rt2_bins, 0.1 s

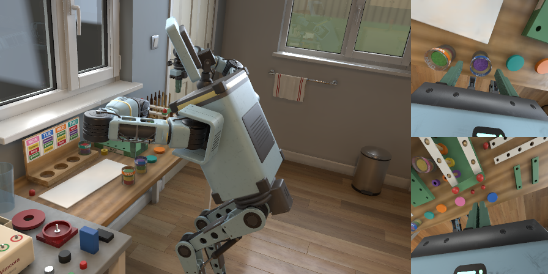R 438 -390 255, 0 0 -100, -17 -99 0, 3. L 379 122 106, 0 -1 -100, 1 -100 1, 73. Base. Camera -396 1419 832, 31 -87 -39, -92 -37 9

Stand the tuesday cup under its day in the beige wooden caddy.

0 128 128 128 128 128 128 240 126 127 125 128 128 128 86 128 128 128
